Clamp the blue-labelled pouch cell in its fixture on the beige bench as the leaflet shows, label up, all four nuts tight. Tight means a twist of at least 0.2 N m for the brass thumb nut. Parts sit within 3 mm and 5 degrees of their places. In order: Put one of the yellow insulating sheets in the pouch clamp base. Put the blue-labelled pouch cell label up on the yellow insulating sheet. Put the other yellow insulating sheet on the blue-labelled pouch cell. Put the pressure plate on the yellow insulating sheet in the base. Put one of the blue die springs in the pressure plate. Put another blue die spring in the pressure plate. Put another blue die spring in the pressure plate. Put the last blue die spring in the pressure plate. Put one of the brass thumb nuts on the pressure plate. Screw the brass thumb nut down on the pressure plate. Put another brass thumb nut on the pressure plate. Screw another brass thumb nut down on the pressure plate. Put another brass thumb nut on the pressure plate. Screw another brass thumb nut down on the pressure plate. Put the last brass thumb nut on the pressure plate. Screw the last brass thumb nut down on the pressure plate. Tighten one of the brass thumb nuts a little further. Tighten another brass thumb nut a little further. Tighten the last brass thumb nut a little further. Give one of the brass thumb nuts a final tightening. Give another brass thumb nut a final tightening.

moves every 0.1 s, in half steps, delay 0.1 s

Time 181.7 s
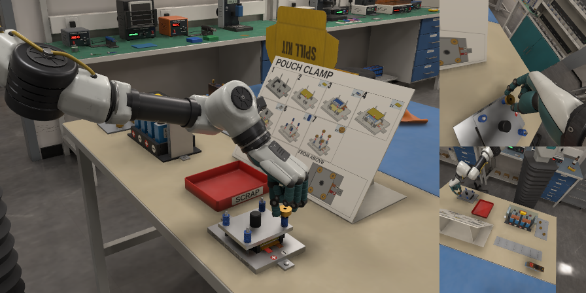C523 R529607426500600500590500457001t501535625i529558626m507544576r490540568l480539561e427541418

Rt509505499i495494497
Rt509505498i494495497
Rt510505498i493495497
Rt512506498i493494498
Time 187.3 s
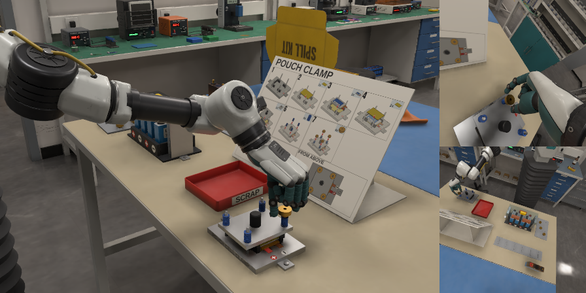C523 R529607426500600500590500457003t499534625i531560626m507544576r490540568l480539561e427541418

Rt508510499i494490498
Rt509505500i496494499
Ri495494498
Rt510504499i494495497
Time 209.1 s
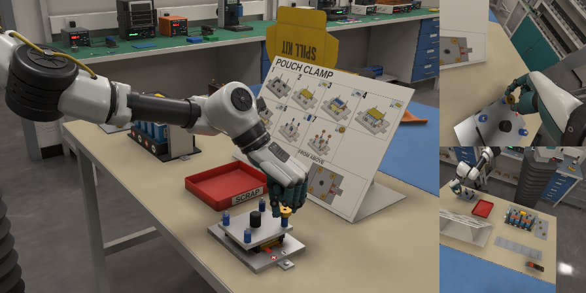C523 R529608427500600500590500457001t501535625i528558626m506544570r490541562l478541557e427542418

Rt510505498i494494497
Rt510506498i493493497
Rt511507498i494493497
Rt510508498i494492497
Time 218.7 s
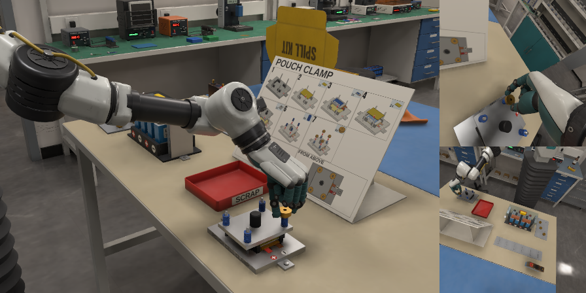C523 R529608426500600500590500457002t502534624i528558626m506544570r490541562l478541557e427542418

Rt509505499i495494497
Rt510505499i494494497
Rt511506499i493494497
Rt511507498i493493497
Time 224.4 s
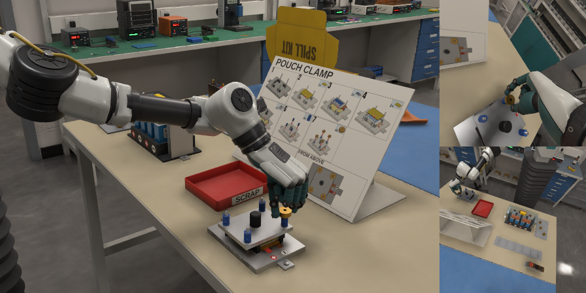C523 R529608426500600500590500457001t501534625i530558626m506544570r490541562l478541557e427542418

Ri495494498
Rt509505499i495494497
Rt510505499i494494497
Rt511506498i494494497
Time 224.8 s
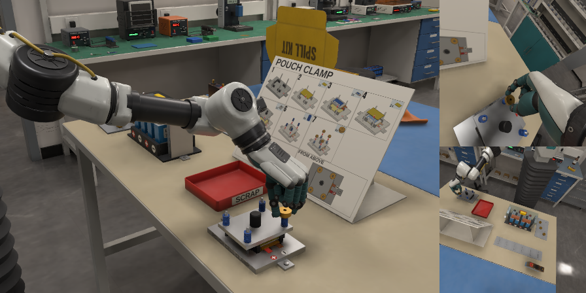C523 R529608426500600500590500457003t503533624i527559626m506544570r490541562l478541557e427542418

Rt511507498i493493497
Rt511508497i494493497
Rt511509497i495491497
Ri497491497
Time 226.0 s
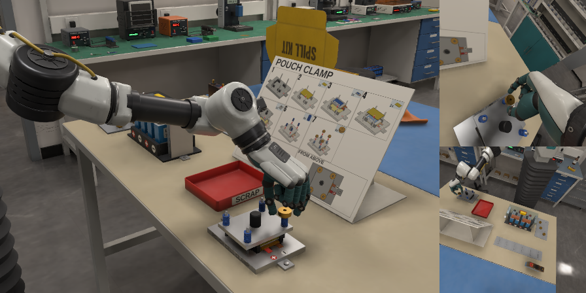C523 R529608426500600500590500457012t502527625i528565626m506544570r490541562l478541557e427542418

Rt503510500i497491499
Rt508511499i494489497
Rt509506500i495492498
hold
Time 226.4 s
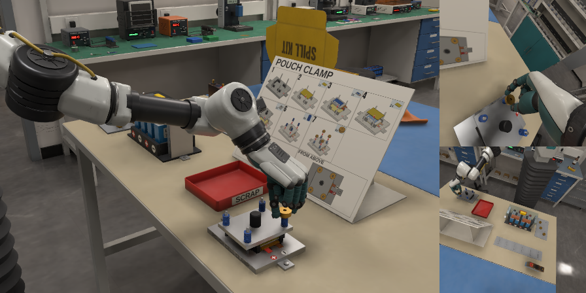C523 R529608427500600500590500457001t501535625i529558626m506544570r490541562l478541557e427542418

Rt509505499i495493497
Rt509505499i494493497
Rt510505498i493494497
Rt511506498i493493497
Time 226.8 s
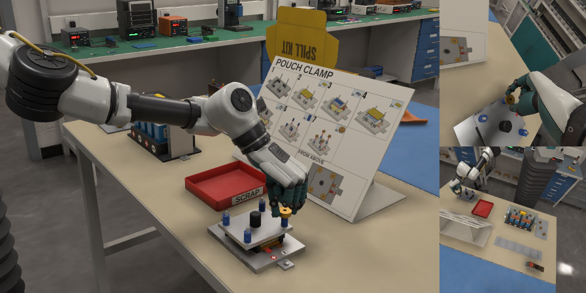C523 R529608426500600500590500457004t504533625i527560626m506544570r490541562l478541557e427542418

Rt511507498i494492497
Rt511509498i495491497
Ri496490497
Rt504499499i497500499
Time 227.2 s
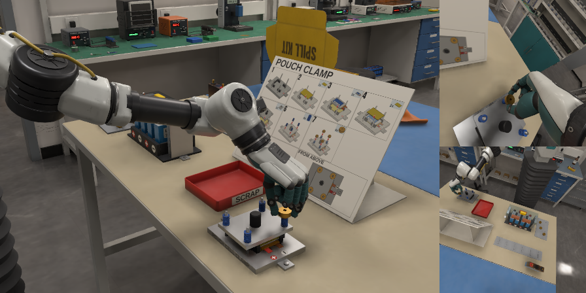C523 R529608426500600500590500457010t513529625i517564626m506544570r490541562l478541557e427542418

Rt501497499i498503499
Rt500495500i500504500
Rt498497500i503503500
Rt492500500i509500500
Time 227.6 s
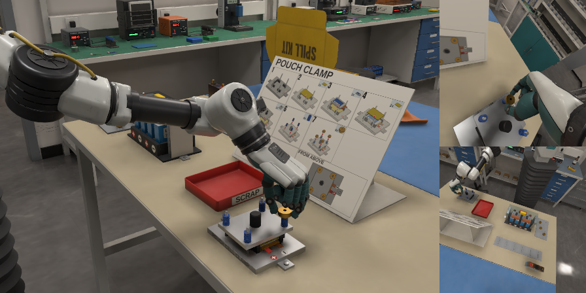C523 R529608426500600500590500457016t515525625i515567626m506544570r490541562l478541557e427542418

Rt486504500i513496500
Rt486507500i513493500
Rt492508500i507493500
Rt500509500i500491499
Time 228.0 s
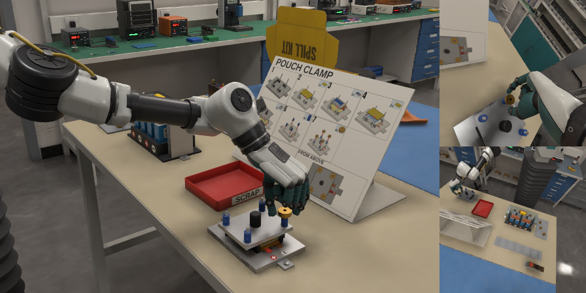C523 R529608426500600500590500457010t500529625i530563626m506544570r490541562l478541557e427542418

Rt507511499i495490498
Rt508510499i494490498
Rt509505500i495493498
Rt508505499
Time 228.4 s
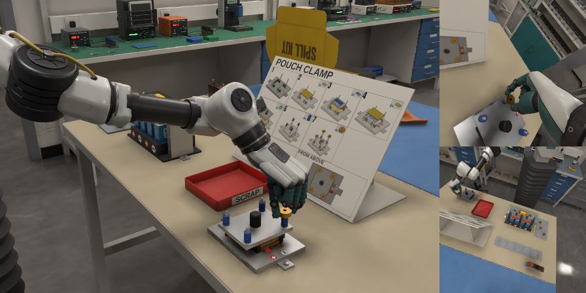C523 R529608426500600500590500457001t501535625i528558626m506544570r490541562l478541557e427542418

Rt509505499i495493497
Rt509505499i494493497
Rt510506499
Rt511507498i494493497
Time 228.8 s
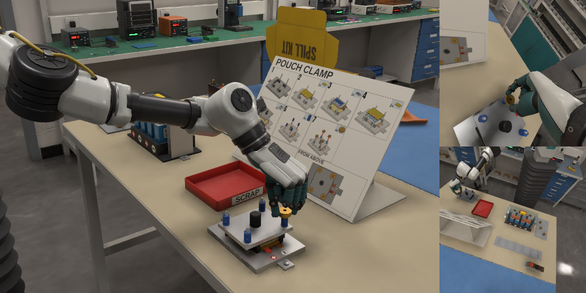C523 R529608426500600500591500457005t504532625i525561626m506544570r490541562l478541557e427542418

Rt511507498i495492497
Ri495492497
Rt509509498
Rt502498499i498502499
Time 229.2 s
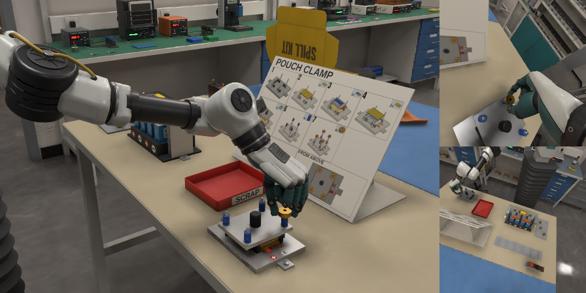C523 R529608426500600500590500457010t511529625i519564626m506544570r490541562l478541557e427542418

Rt500495499i500504499
Rt498496500i501504500
Rt494498500i505501500
Rt490503500i510497500
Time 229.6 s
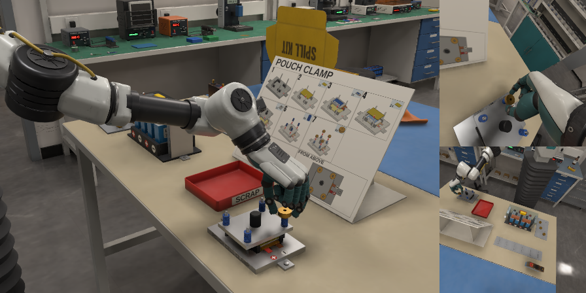C523 R529608427500600500590500457016t511525624i518568626m506544570r490541562l478541557e427542418

Rt488506500i512494500
R496496500t492508500i509493500
Rt498508500i502492500
Rt505510499i496490498
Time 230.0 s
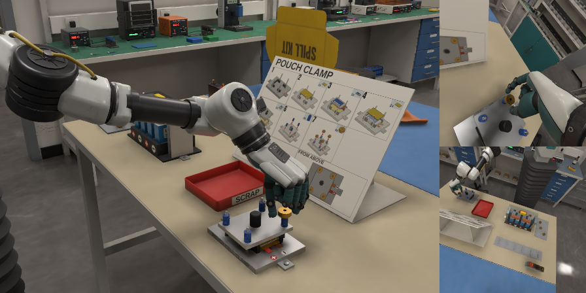C523 R529608426500600500590500457007t499531625i531561626m506544570r490541562l478541557e427542418

Rt508510499i493489497
Rt509506500i495493498
Rt508505500
hold
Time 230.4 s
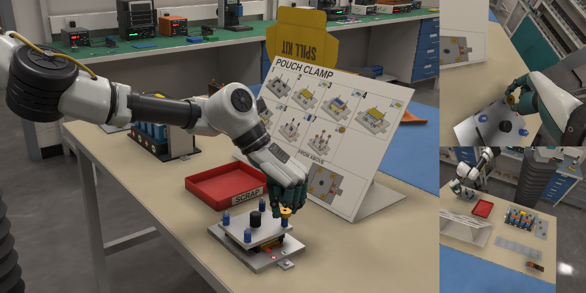C523 R529608426500600500590500457001t502535625i528558626m506544570r490541562l478541557e427542418

Ri496493498
Rt508505499
Ri496493497
Ri496493497
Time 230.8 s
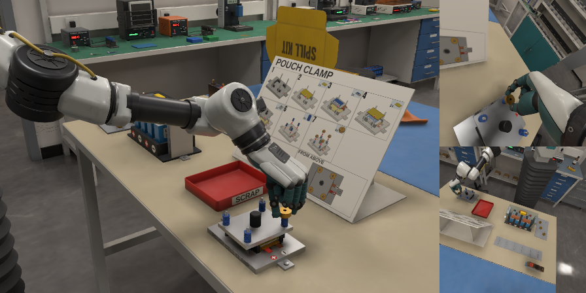C523 R529608426500600500591500457003t503533625i527559626m506544570r490541562l478541557e427542418

hold
hold
Rt505508499
Rt502503500i500497499
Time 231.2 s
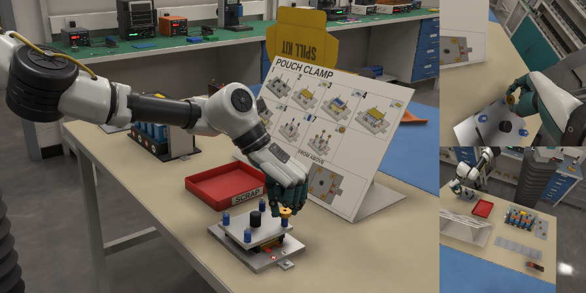C523 R529608426500600500591500457004t504532624i526560626m506544570r490541562l478541557e427542418

Rt498497500i502503500
Rt498496500i502504500
Rt502494500i499505500
Rt507494500i494505500
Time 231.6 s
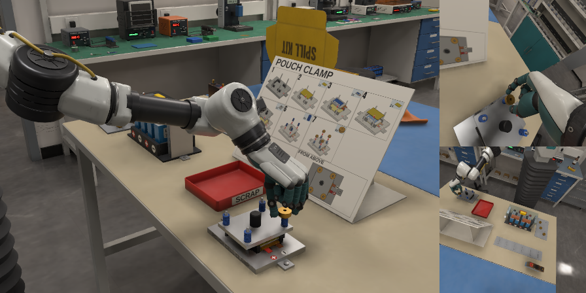C523 R529608426500600500590500457010t502529624i527564626m506544570r490541562l478541557e427542418

Rt511495500i490505500
Rt510497500i490503500
Rt498501500i501500500m500500501r500500501
Rt501500500i499501500m500500503r500500502l500499501
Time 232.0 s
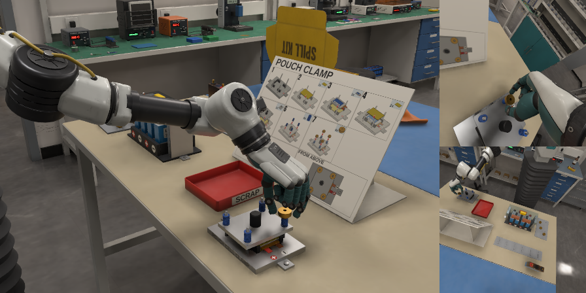C523 R529608426500600500590500457017t513524625i518568626m506544570r490541562l478541557e427542418

Rt502500500i497501499m500500504
Rt505499500i496501500r500500502l500500501
Ri497500500l500500501
Ri499500500
Rt500496500i499504500r500499501
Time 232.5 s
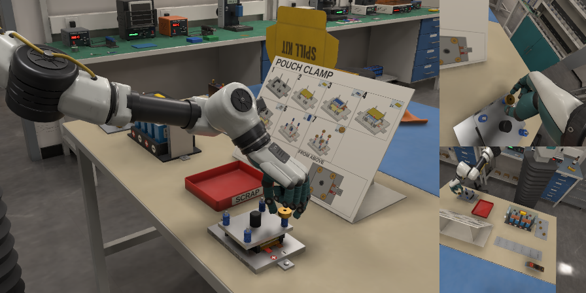C523 R529608426500600500590500457017t515524625i515569626m506544574r490541565l478540558e427542418

Rl501499501
Rt500496500i500504500r500499501
hold
hold
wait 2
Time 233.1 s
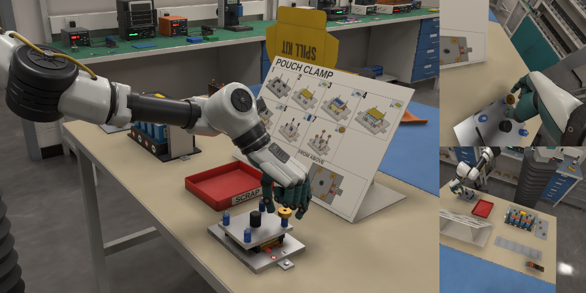C523 R529608426500600500590500457024t515520625i515574626m506544574r490540566l479539559e427542418

hold
R496484500
R494462502
R483446515500504498500
R462446545500510500500
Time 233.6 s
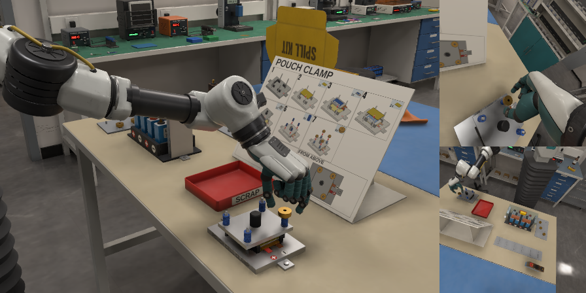C523 R528602428501600500590499456024t515520625i515574626m506544574r490540566l479539559e428535413

R440462573500514502500
R425484590500516502500
R421500593500512502500
R425504588500500500500
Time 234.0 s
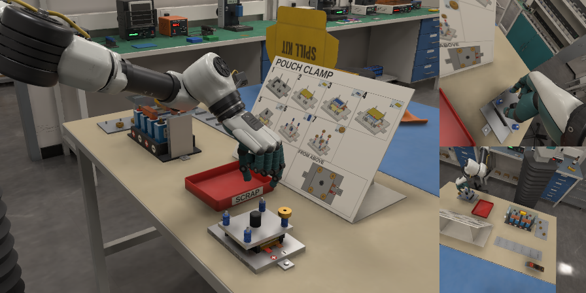C523 R514599445500600500585500448024t515520625i515574626m506544574r490540566l479539559e429529410

R429504584500490500500
R432506578500486502500
R436506575502486502500
R438506573502488500500
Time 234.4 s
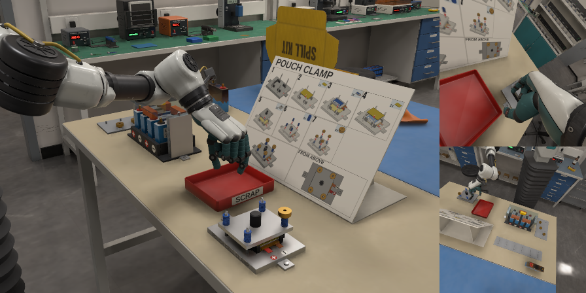C523 R500600462500600500589500455024t515520625i515574626m506544574r490540566l479539559e424541412

R440506573500488500500
R442506571500488500500
R449506562500490500500
R460504547500492500500
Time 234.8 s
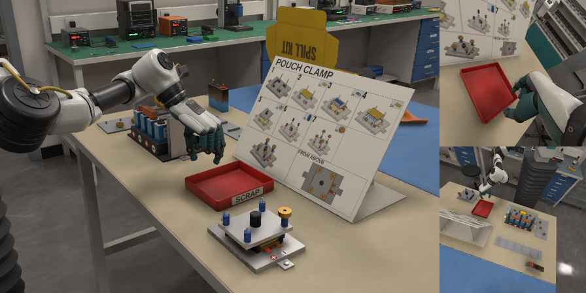C523 R488602477501600500593499463024t515520625i515574626m506544574r490540566l479539559e416559420

R472502530500494500500
R487500515
R496498504
hold
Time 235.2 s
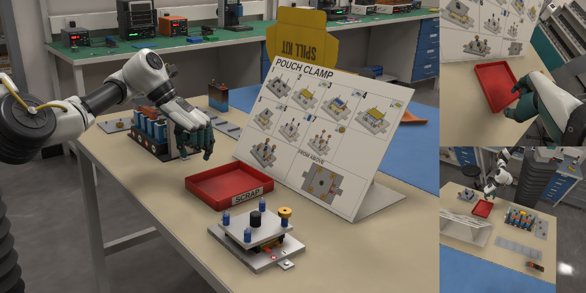C523 R484602481501600500594499465024t515520625i515574626m506544574r490540566l479539559e413564424

hold
hold
hold
R500500502
hold
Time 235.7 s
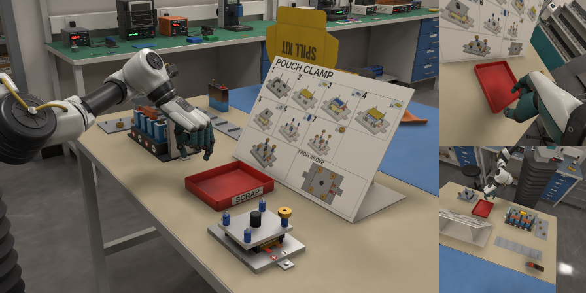C523 R485603481501600500594499465024t515520625i515574626m506544574r490540566l479539559e413564424

hold
hold
B502503504
B507513517
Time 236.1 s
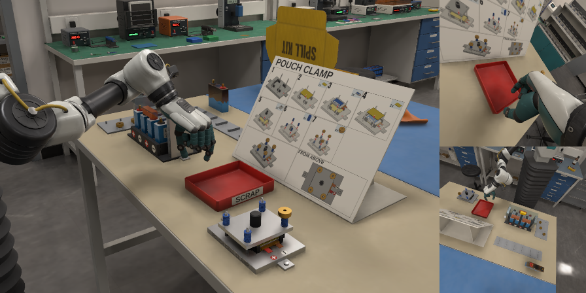C523 R485603482501600501594500466024t515520625i515574626m506544574r490540566l479539559e413564425

B513524530
R495494512498500500500 B515527535
B511521527
hold
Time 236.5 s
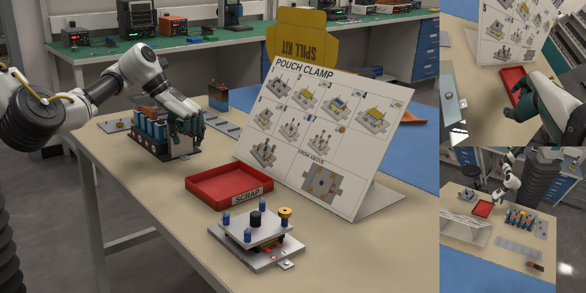C523 R477602508501600500597499474024t515520625i515574626m506544574r490540566l479539559e411564444

hold
R506502479
hold
hold
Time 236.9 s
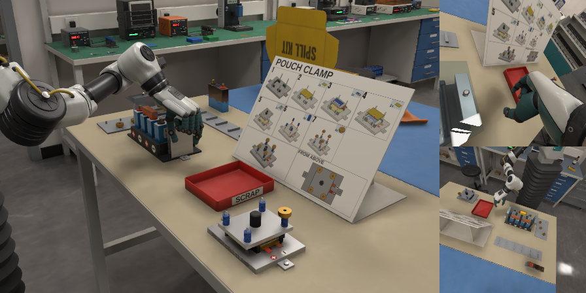C523 R478603505500600501597500474024t515520625i515574626m506544574r490540566l479539559e411563443

hold
hold
hold
hold
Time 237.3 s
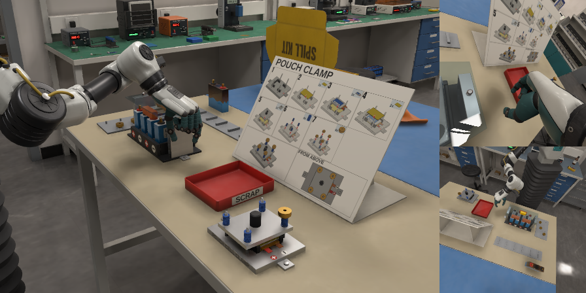C523 R477603507500600500597500474024t515520625i515574626m506544574r490540566l479539559e411564443

hold
R497476508500498500500
R494450523500496500500
R486430547498494500500
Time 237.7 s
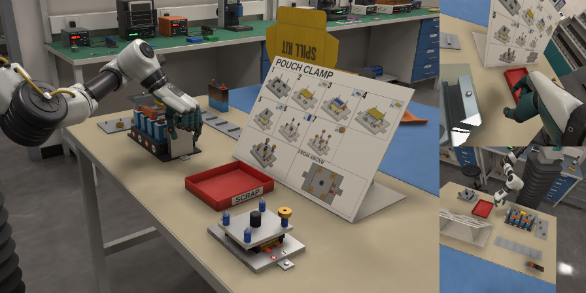C523 R477598508500600500597500476024t515520625i515574626m506544574r490540566l479539559e412563445

R476422570498494500500
R465428591
R460444604498496500500
R453458610
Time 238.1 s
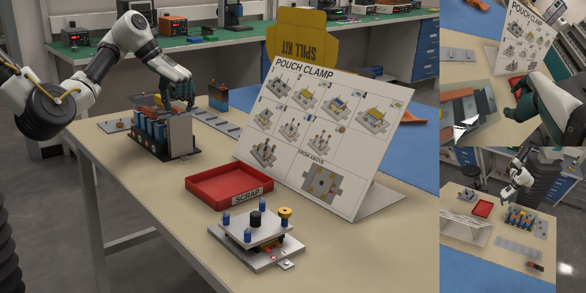C523 R471584526500600500598500479024t515520625i515574626m506544574r490540566l479539559e407571471

R449468610500498500500
R449476610500498500500
R447482611
R445486613
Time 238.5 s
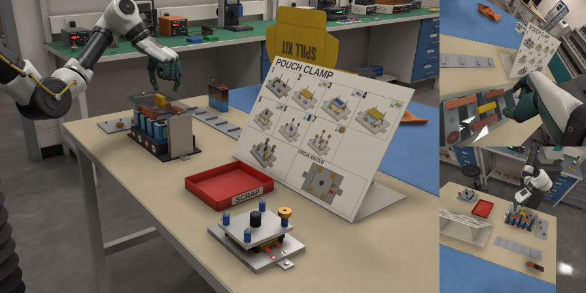C523 R460579551500600499598500480024t515520625i515574626m506544574r490540566l479539559e393571502

R445492609
R443498609502498500500
R440508607
R438524601
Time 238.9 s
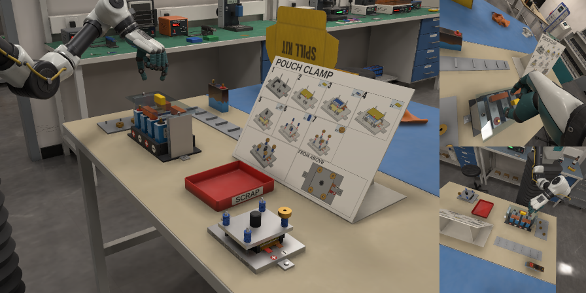C523 R450579571499600499598500481024t515520625i515574626m506544574r490540566l479539559e384566517

R437542593
R438566575
R442584557502498500500
R449594540
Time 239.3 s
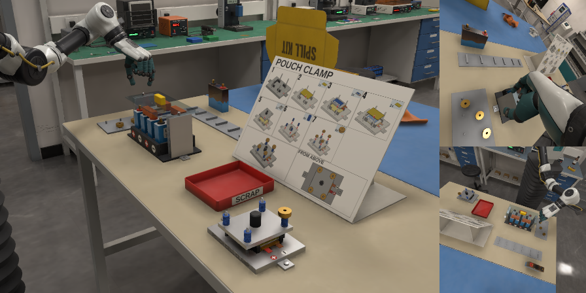C523 R436593592500600499598500482024t515520625i515574626m506544574r490540566l479539559e372559528

R458590529
R471572518
R485548509
R494522502
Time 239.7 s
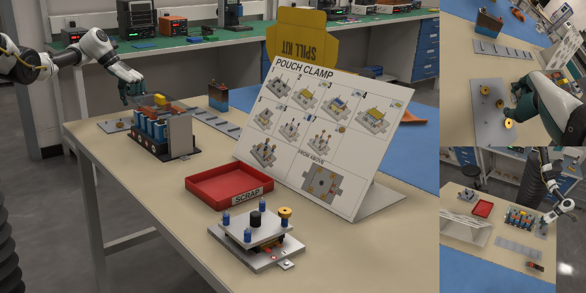C523 R430609596500600499598500482024t515520625i515574626m506544574r490540566l479539559e369559529

hold
hold
R498496498
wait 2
R498512496500500498500
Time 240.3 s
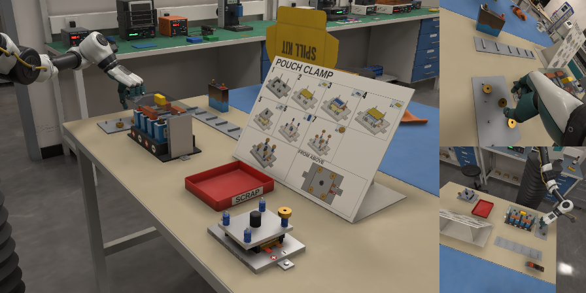C523 R430610596499600500598501482024t515520625i515574626m506544574r490540566l479539559e369559529

R500530496
R500538496
R500532498
R498528498
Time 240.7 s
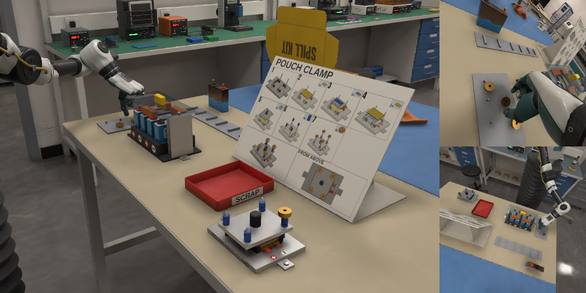C523 R430618596500600500598500482024t515520625i515574626m506544574r490540566l479539559e370559529

R498524498
hold
R496500498
hold
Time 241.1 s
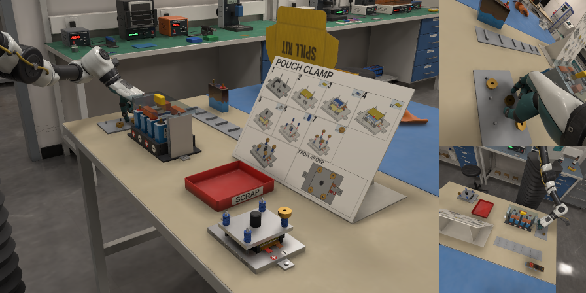C523 R430621596500600500598500482024t515520625i515574626m506544574r490540566l479539559e371558529

hold
R498472500
R498448500
R496442500502500500500
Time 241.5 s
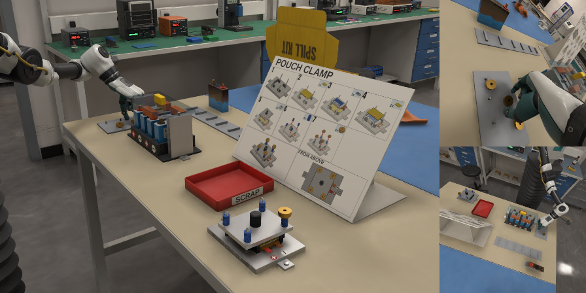C523 R430616596500600500598500482024t515520625i515574626m506544574r490540566l479539559e370559528

R494450498
R496468498
hold
hold
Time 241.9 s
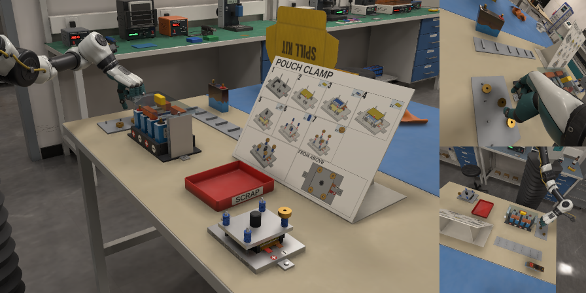C523 R429610596500600500598500482024t515520625i515574626m506544574r490540566l479539559e369560528

R500514500
R500530500
R500536500
R500534500
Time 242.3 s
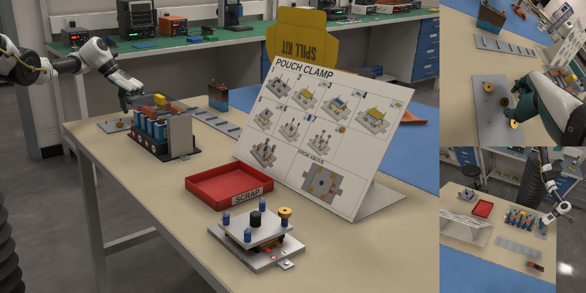C523 R430616596500600500598500482024t515520625i515574626m506544574r490540566l479539559e370559528

R498530498
R498524498
R498512500
hold
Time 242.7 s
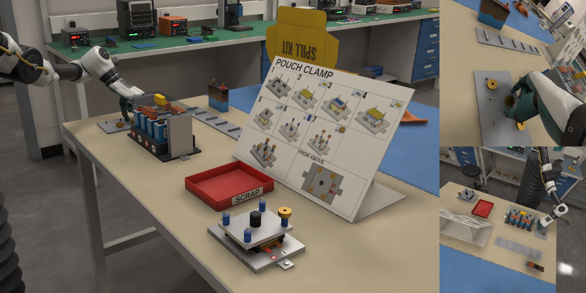C523 R430621596500600500598500482024t515520625i515574626m506544574r490540566l479539559e371558529

R496496498
hold
hold
R498472500498500500500
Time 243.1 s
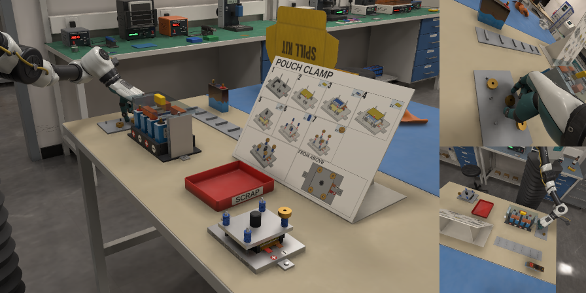C523 R430621596500600500598500482024t515520625i515574626m506544574r490540566l479539559e371558529

R496448500
R496442500
R494452498
R496470498
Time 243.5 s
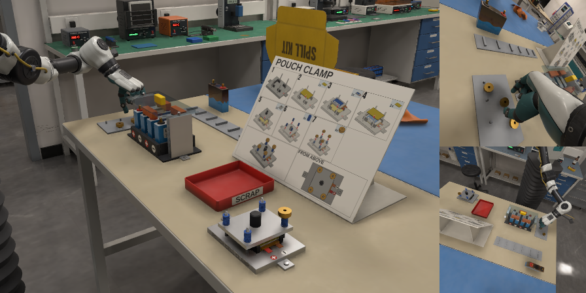C523 R429611596500600500598500482024t515520625i515574626m506544574r490540566l479539559e369559528

hold
hold
hold
R500512498
R500528498
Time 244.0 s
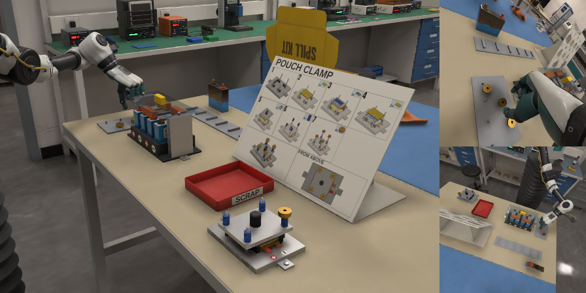C523 R429610596500600500598500482024t515520625i515574626m506544574r490540566l479539559e369559529

R500536498
R500532498502498498500
R498528498
R496524498
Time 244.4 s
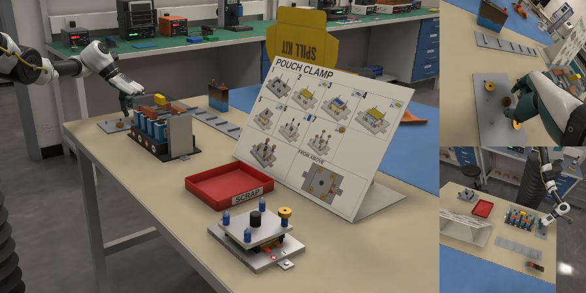C523 R430618596501600500599499483024t515520625i515574626m506544574r490540566l479539559e370559528

hold
R498502498
hold
hold
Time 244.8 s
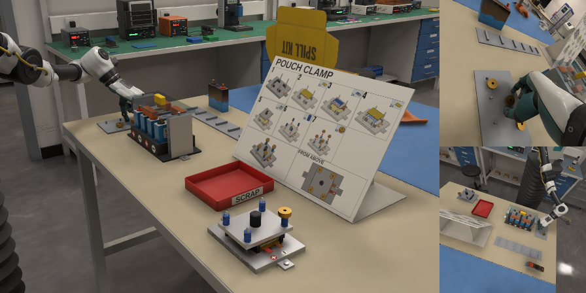C523 R430621596501600500599499483024t515520625i515574626m506544574r490540566l479539559e370559528

R498472500
R496448500
R494442498
R494452498
